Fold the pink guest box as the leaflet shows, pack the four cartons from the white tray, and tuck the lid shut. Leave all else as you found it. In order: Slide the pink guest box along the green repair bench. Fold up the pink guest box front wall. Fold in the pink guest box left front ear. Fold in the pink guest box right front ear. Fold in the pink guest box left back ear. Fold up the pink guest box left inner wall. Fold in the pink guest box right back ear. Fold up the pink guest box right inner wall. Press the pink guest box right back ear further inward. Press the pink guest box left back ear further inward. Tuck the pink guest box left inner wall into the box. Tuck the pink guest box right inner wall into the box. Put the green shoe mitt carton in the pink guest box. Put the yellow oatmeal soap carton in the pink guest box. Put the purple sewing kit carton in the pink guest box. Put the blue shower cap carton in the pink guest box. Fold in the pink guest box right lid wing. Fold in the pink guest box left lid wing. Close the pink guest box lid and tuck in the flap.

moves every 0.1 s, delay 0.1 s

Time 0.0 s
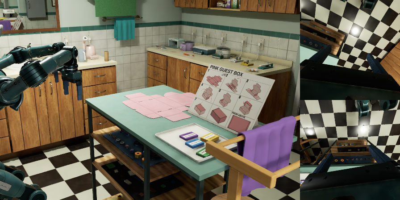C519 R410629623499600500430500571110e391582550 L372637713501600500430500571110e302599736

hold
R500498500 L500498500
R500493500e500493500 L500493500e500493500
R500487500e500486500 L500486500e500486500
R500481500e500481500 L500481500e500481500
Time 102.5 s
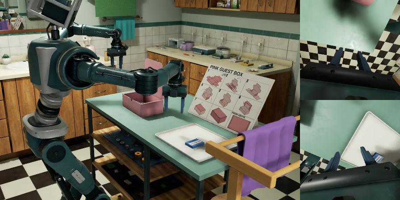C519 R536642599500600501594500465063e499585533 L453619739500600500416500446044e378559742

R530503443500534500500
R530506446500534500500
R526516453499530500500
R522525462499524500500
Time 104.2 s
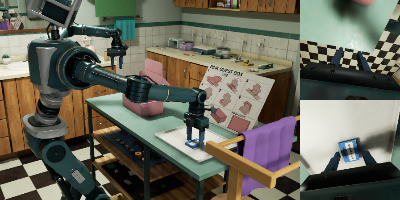C519 R553665568500600501558501419062e494590526 L453619739500600500416500446044e378559742

R500500500
hold
hold
R500497500
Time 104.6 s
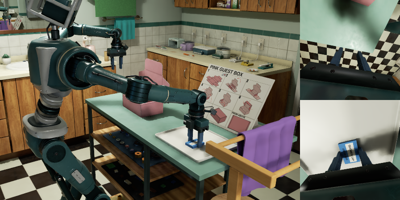C519 R553666567500600501558501419048e494590526 L453619739500600500416500446044e378559742

R500484500
R499469501500498500500
R494457508500487500500
R488453519500475500500e499488497
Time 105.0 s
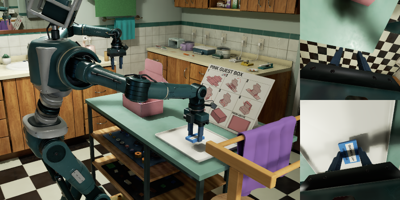C519 R552654569500600501565500424048e492587524 L453619739500600500416500446044e378559742

R481466535499467500500e504490504
R474483548499463500500
R470494555499462500500
R470495556500461500500
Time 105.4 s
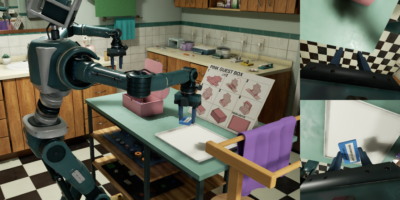C519 R542644588501600500594499467048e496585528 L453619740500600500416500446044e378559742

R470496556500461500500
R470496556500461500500
R470496557500461500500
R470496556500463500500e517499539
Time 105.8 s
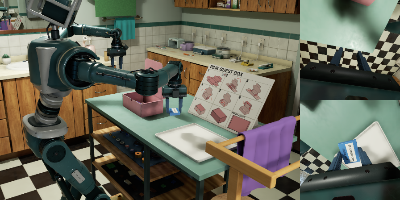C519 R531643609501600500598499518048e501586537 L453619739500600500416500446044e378559742

R469496556500472500500
R470496555500483501500
R470497556500492501500
R470498556
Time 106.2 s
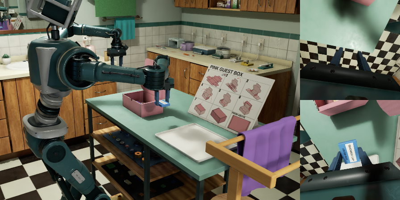C519 R516641637500600500585500553048e509587562 L453619739500600500416500446044e378559742

R469498555
R469499554
R471500551
R474502546
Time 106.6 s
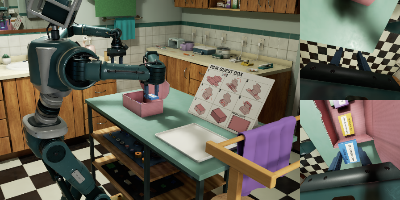C519 R504640657500600500585500552048e510587579 L453619740500600500416500446044e378559742

R481506534
R488509522
R495507510
R498503503
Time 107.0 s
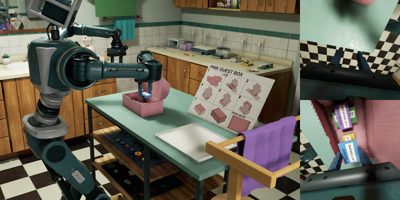C519 R497643670500600500585500552048e507589595 L453619740500600500416500446044e378559742

hold
hold
R501513500
R501526500
R500534500
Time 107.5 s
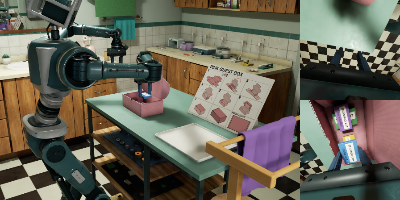C519 R497647671500600500585500552048e506592596 L453619739500600500416500446044e378559742

R500535499
R500530500
R500522500501500499513
R500511500
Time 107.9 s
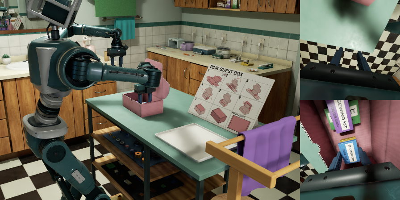C519 R497660670500600500585500552048e505597596 L453619739500600500416500446044e378559742

R500504500500500500500
R500500500
R500497500 L502499499
R500484500 L510496492
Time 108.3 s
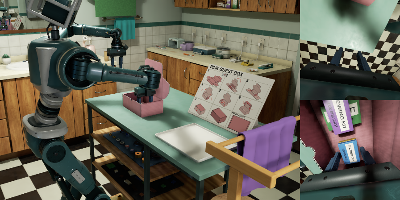C519 R497663670500600501585500552061e505598596 L453619739500600500416500446044e378559742

R500469499 L520491484
R500454496 L530487476498500499500
R501445490501500501500 L538484470495501498500
R504445478503500503500 L542483468493501497500e536492486
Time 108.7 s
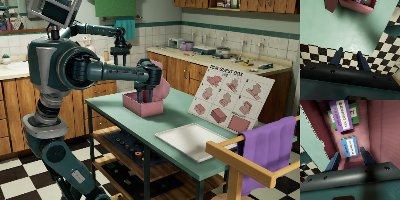C519 R497647669500600501585499552061e507589593 L463615732501600498416499446044e390557738

R508451466504500504483 L544484470493501496500
R512454460504500504500 L544488480493501496500
R518456462503500504500 L542496493494500497500
R531458477503500504500 L534502504495500498500
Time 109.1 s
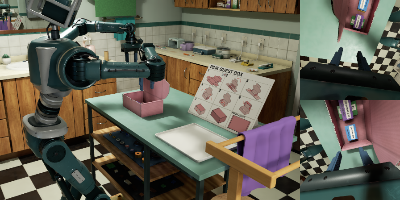C519 R501625655495600507585500552045e510582575 L482609721505599487415498447044e406557731

R542463494504500504500 L524504508
R546473508504500503500 L513503507499500499500
R543485517503499503500
R534495521 L500500501
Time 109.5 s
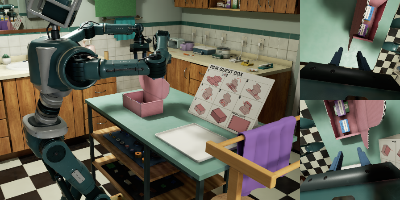C519 R519611654490599513585502552044e510577577 L491610723507598484415497447044e412560728

R524502519501500500500
R513503511
hold
hold
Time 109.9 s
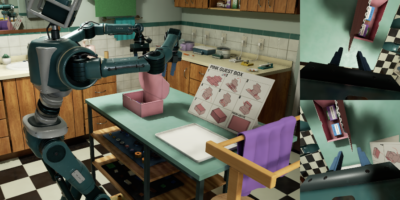C519 R527611660488598514585503553044e509577584 L491610723507598484415497447044e412559728

R500501500
hold
hold
R500514502500499500500 L501513498500501500500
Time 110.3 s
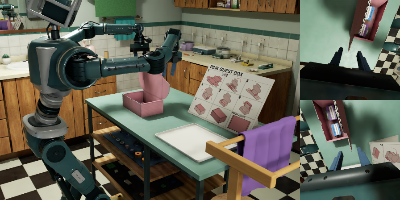C519 R528612660489598514585502553044e509577584 L491610723507598484415497447044e412559728

R499527505500497500500 L501526496
R500531505500496500500 L502531496
R500526504500497500460e501509501 L502526497500501500460
R499515502500498500460e500503500 L500515497500501500460
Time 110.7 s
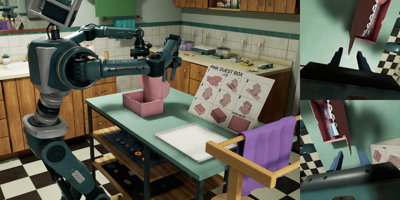C519 R528621661489598513583502556044e509581584 L491618722507598484415497448044e413563729

R499505501500499500461 L500505498500500500460
L500500500500500499466
hold
L500500500500500500500
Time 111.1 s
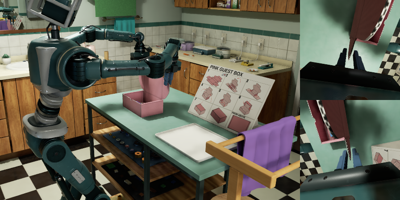C519 R527625662488598513582502557007e509582584 L491622721507598484414498449012e413565730

hold
hold
R499500500500502500500 L500500499500498500500
R496500498500513500500 L497499498500490501500
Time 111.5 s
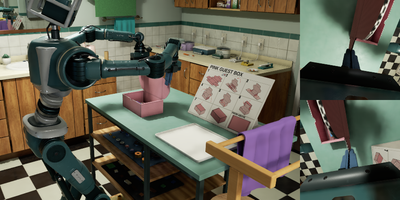C519 R527625662488598513582502557002e509582584 L491622722507598484414498449002e413565730

R492500496500525500500 L494499495500479501500
R488500496500534499500 L492499492501469501500e487488505
R485500497500540499500 L491500489501462501500e486483503
R484500499500543499500 L491500486501457501500
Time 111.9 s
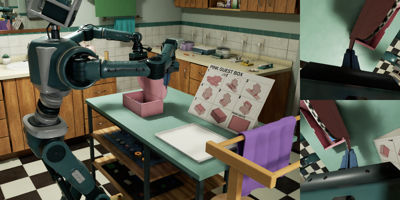C519 R523624660495599516598502520002e510582578 L489622719512599488437498422002e407560732

R483501501500544499500 L492500484502455500500
R483501503501544499500 L494500483502456500500
R484501505502544498500 L497501483501457499500
R484503507504543497500 L498502482501457497500
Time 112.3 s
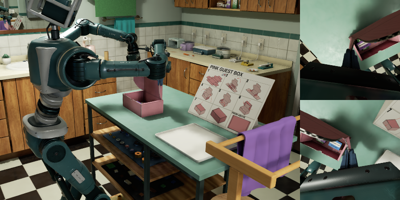C519 R516624661508598516590500456002e510581578 L486622712518598500498501400002e405552730

R484504507506542495500 L498503482502458494500e506477484
R485505506508537494500 L498504483502462492500e507477482
R486507504509531492500 L497506486503469489500e505481485
R487511499512520487500 L492509489506480484500e499490494
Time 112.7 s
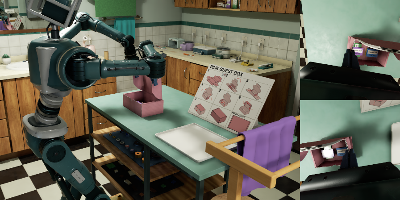C519 R510625663523596515556500417002e510581581 L485623706524596514549501413002e407545724

R486515494514510482500 L487513490509490480500e495500503
R486519491513503479500 L485516491512496479500e499510507
R487521490513501478500 L485519492512499479500
R488524490509499484500 L486521492508501485500e509523508
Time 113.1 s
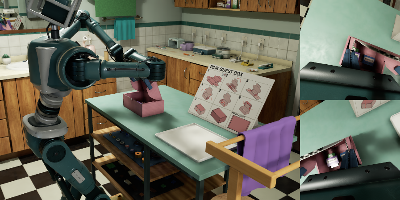C519 R504630662549583527541506409002e510584579 L481629701546583532563495422002e407544724

R489527490502499494500 L487524492503502494500e508528510
R492528491497498500500 L490525494501502501500e507525508
R495526493496497500500 L492523497500503503500e503521507
R498519494495496499500 L495516500502505504500e498518509
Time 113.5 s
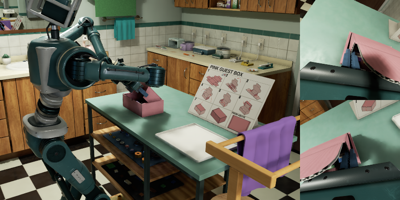C519 R498641658560571536545507411003e509592577 L475639698558572538559494420003e411556728

R501513495493493499517 L496510502504507505517e496510507
R501508496493494500500 L498505502502506504500
L500501501500503502500
L500500501
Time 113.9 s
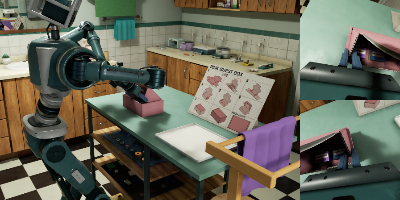C519 R498645656558572536552501415020e509592576 L474643698559573536552500415020e409558730

L500500501
R498497498 L497497499
R493492495 L493492496
R490488492500498500500 L489488494500502500500
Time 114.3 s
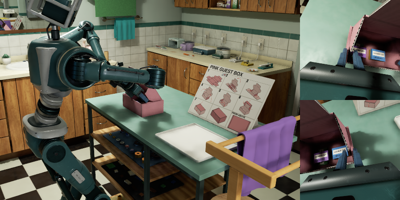C519 R497644656558573536552500415020e509591576 L473642698558573535552500415020e408557730

R490487489500495500500 L487487496500505500500
R499491484500488500500 L486490506500512500500e464503520
R509497479499480500500 L485496517500520500500e440517532
R513497484495475502500 L490500519500525505500e439517526
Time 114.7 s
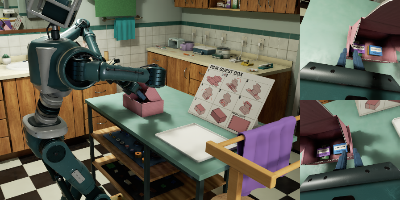C519 R495640651555573541560500420020e510589569 L468637698561573530544500410020e400556734

R511494494490473504500 L499500514501527510500e457508513
R511492500488473505500 L506498510502527513500e476501505
R511491502487473505500 L507498509502527514500e491492499
R511490502487474505500 L507498508501527514500e502485495
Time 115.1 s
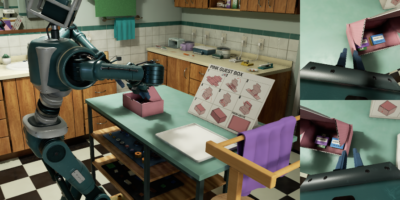C519 R500638647533580549586496448020e507580550 L466637704558581508508504400020e381561742

R510490502487474505500 L507497508501527513500e507493497
R510491502487473505500 L507498509501527513500e510506500
R510491502487472505500 L506499509501528514500e516510500
R507490502490482512524 L513503510492520510480e518518501
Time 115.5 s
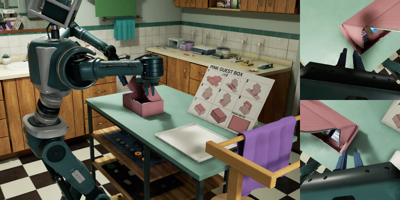C519 R506633648506592539600497491020e507573553 L470636709538592488463503407020e385560741

R501489502494502524500 L526508513476504504500e515537505
R497489502496515531500 L534514517464493500500e515551505
R496489502497519532500 L537515519461488498500e517555501
R497489502497518531500 L536513517464488498500
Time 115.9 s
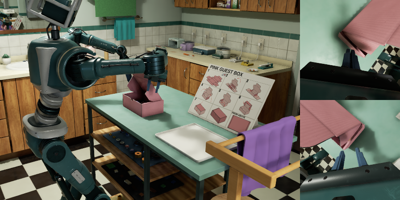C519 R506629649479592532596526490038e508573556 L479639714531585458457473414000e390573742

R498490502497516528500 L532512513468489498500
R498492502498515525500 L530512509471490499500
R498491502498516525500 L529512500473491499500
R498489501497518529500 L529512482475492499500
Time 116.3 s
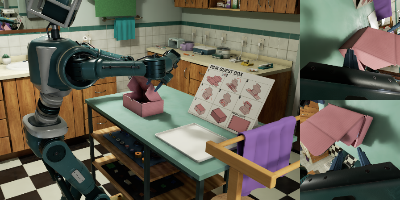C519 R505624650451578538571561466044e508577558 L494644720542555428469434431000e402593737

R497488501497519533500 L526511470482493499500
R497488502497520534500 L521509469491496500500
R497488502497520534500 L513506478
R498487502497520534500 L506503489
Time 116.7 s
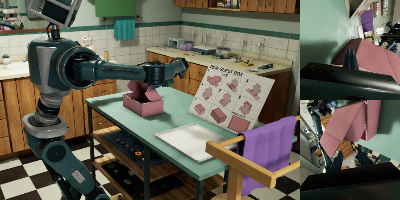C519 R504619651431549554517583447044e507585554 L505649709549534419474418450000e412606727

R498487502497521534500
R497488503497520534500e492509478
R497488502497520534500
R498488502497521534500
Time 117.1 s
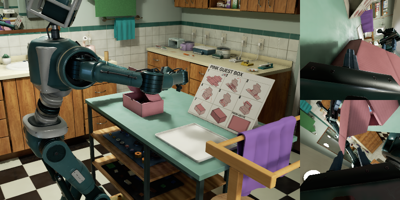C519 R503613652435516574458573447044e504589544 L506649707549534420474418449000e412606727

R498490501497517528500
R499495501499508514500
R500499501500502504500
hold
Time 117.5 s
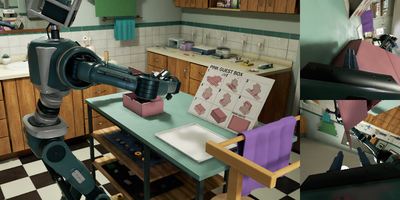C519 R503610652448500585428553456044e501591539 L506649707549534420474418449000e412606727

hold
hold
R492501511501499498500 L500502494
R485501522 L500504488
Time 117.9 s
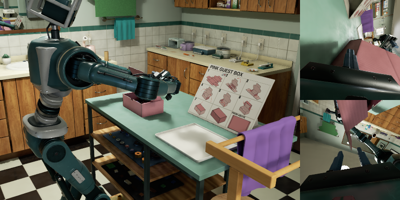C519 R502610653448500585428553456044e501591539 L506649707549534420474418449000e412606727

R483501525501499498500 L499504491
R485501521501500498460
R491501513501500499460
R497500504500500500460
